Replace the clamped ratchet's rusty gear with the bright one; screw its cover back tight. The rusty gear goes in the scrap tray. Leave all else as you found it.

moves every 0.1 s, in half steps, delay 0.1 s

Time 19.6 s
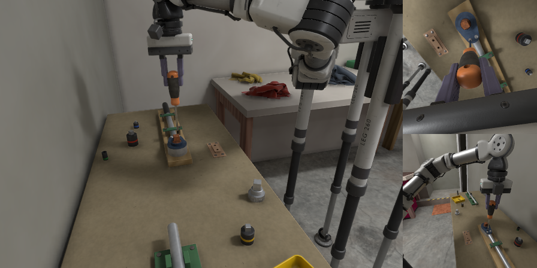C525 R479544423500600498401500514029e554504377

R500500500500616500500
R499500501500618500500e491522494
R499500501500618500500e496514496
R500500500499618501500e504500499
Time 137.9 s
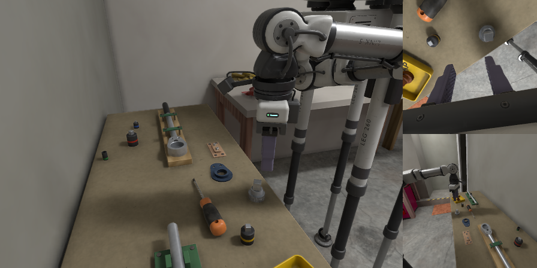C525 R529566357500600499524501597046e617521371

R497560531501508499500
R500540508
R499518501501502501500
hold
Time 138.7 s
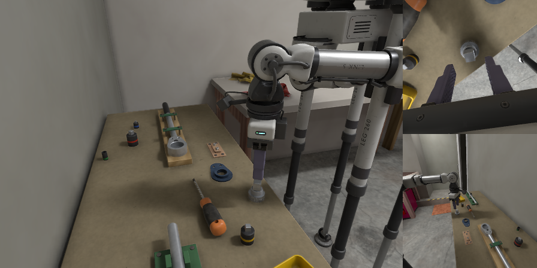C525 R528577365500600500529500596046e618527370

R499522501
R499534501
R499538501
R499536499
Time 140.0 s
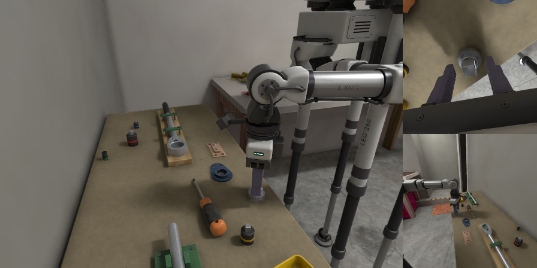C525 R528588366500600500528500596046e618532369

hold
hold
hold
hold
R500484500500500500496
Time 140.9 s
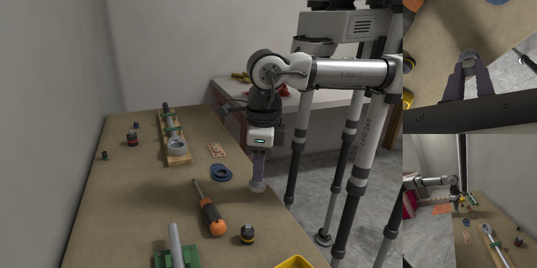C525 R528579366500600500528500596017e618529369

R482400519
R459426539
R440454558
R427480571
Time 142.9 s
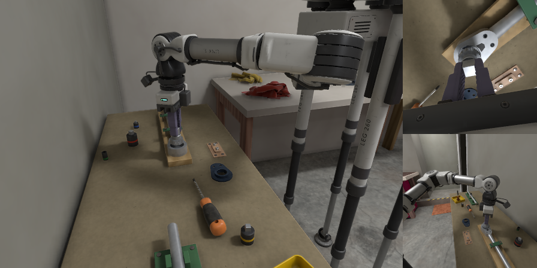C525 R479576413500600500528500596017e558519369

hold
R500500500
R501504499
R501508499
R501510499
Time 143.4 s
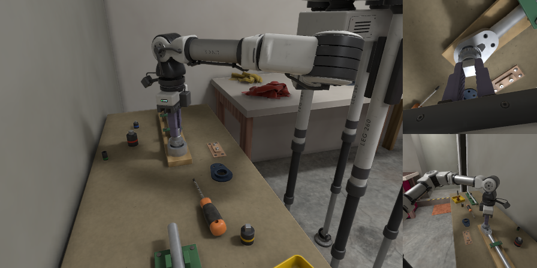C525 R479576413500600500528500596017e558519369

R500510500
R500506500
hold
hold
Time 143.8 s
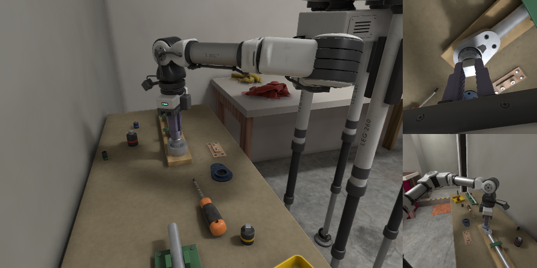C525 R479578412500600500528500596017e559520369

hold
R500502500
R500506500
R500510500
R500512500
R501510499
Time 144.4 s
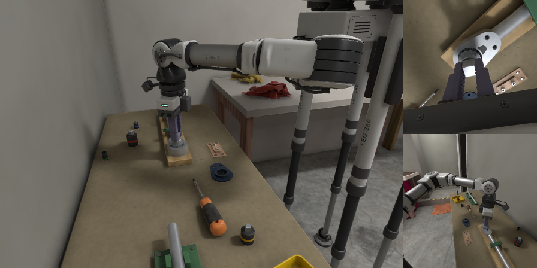C525 R479580412500600500528500596017e558521369

R501508499
hold
hold
R500504500500500500523
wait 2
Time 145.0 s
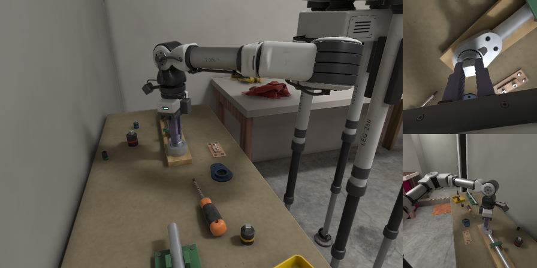C525 R479581412500600500528500596017e558522368

hold
hold
hold
R500496500
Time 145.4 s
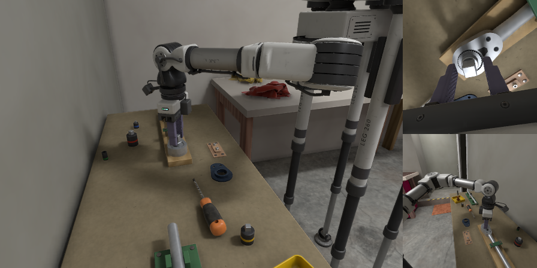C525 R479582412500600500528500596040e558522368

R500490500
R504470496500498500500
R511442491500494500500
R531436477500488500512
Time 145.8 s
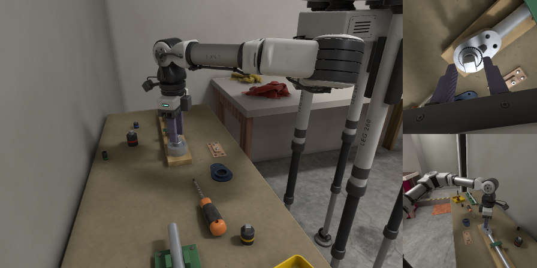C525 R480577412500600500527500596040e559521368

R558456456500480500500
R577482439500474500500
R586496433500470500500
R587504431500470497500
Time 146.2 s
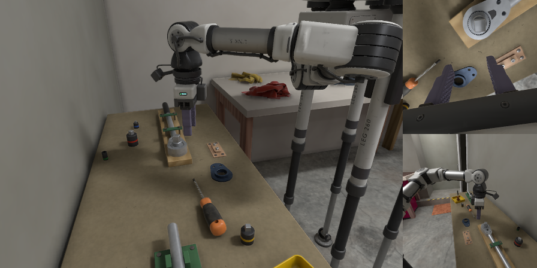C525 R492570402499600500513500599052e572516367

R586512433500470497500
R572534444500468500500
R549566461500468500500
R527578479500472500500
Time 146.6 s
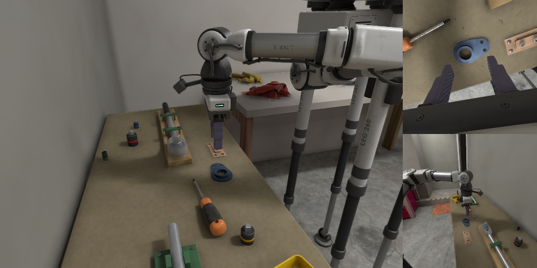C525 R508574390499600500490500599052e594517366

R510564490499480499500
R501538499499490499500
hold
hold
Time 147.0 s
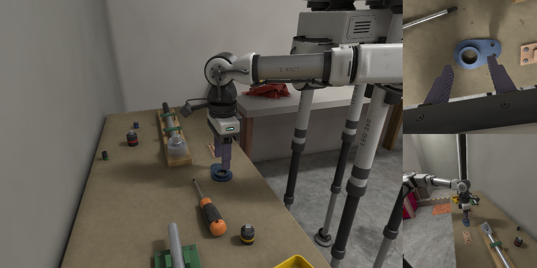C525 R510585388500600500478500598052e597522365

R500500500
hold
R500504500500498500500
R500508500500496500500
R499516499500496500500
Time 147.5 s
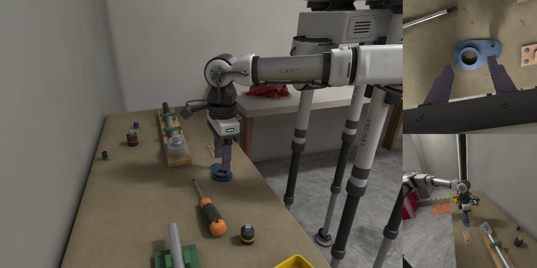C525 R510586388500600500477500597052e597522365

R499524499500496500500
R499528499500496500500
R500528500
R500522500
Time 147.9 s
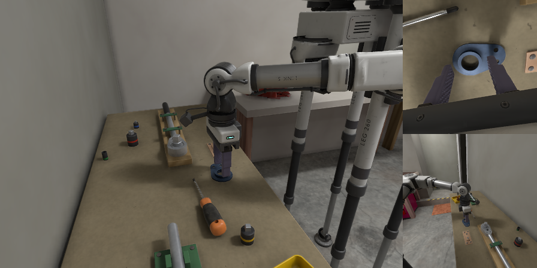C525 R510591388500600500475500597052e597524365

R500516500
R500508500
hold
hold
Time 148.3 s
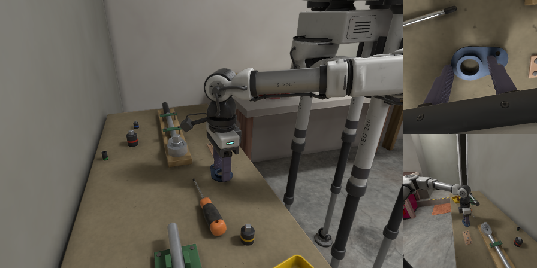C525 R510594388500600500475500597052e596525364

R500500500500500500482
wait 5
R500500500500500500495
hold
hold
R500494500
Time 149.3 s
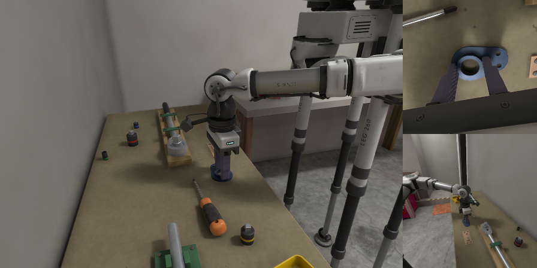C525 R510594388500600500475500597037e596525364

R500482500
R500450500e506486503
R500420500e507472507
R499402501
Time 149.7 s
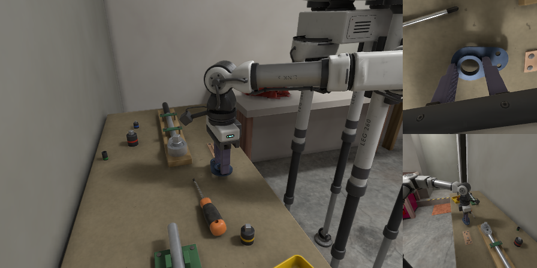C525 R510587388500600500475500597037e597524365

R493400507
R472414523501502501500
R449434540
R431464556500502500500
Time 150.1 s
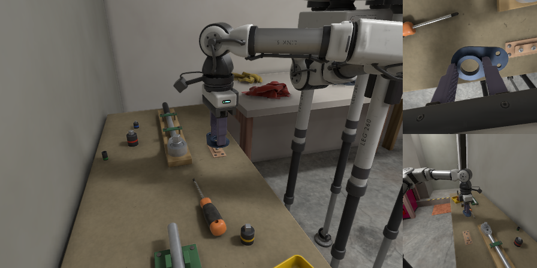C525 R506569391500600500475500597037e595515367

R421486563
R419498566500502500500
R421502563e395524504
R427516560501502501500e402540502
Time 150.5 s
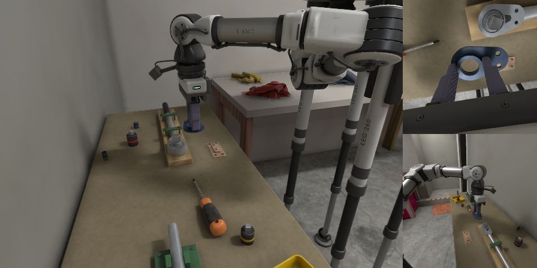C525 R492566402500600500476500597037e576511368

R435532551501502501500
R459538533500502500500
R483534514
R497520503
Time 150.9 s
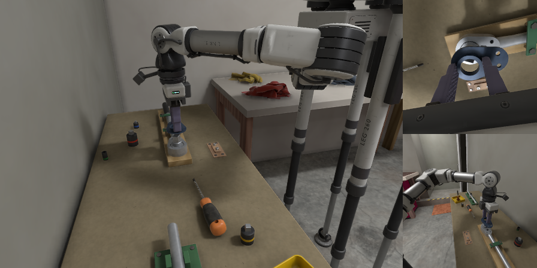C525 R479572413501600500478500597037e559517370

hold
hold
hold
R500504500
R499510499
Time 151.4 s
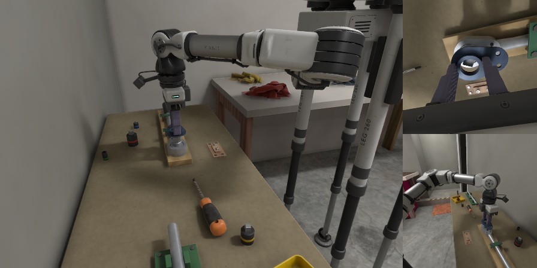C525 R479574413500600500478500597037e558518369

R499522499
R500528500
R501528501
R500522500
